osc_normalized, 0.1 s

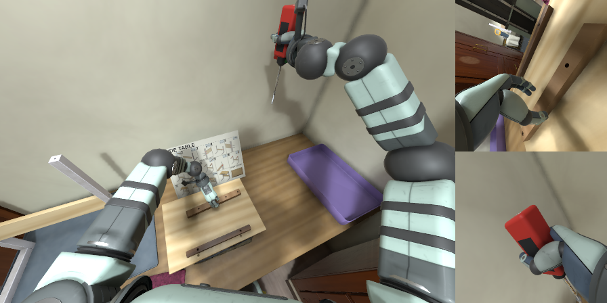R 686 -80 716, 72 69 -10, 69 -72 3, 6, tips 16 28 100, 18 50 102, 4 43 101, -10 50 101. L 457 110 91, 16 -27 -95, 85 52 0, 46, tips 13 -10 104, 20 -69 106, 5 -69 105, -8 -34 55. Base. Head 6 48. Camera 136 7 822, 66 7 -74, 10 -100 0

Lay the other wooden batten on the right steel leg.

[0.000, 0.000, 0.000, 0.000, 0.000, 0.000, 1.00, 0.000, 0.000, 0.000, 0.000, 0.000, 0.000, 0.000, 0.000, 0.000, 0.000, 0.000, 0.000, -0.003, -0.010, -0.029, 0.001, -0.006, -0.007, -0.15, 0.000, 0.000, 0.000, 0.000, 0.000, 0.000, 0.000, 0.000, 0.000, 0.000, 0.000, 0.000, 0.000, 0.000, 0.000, 0.000, 0.000]
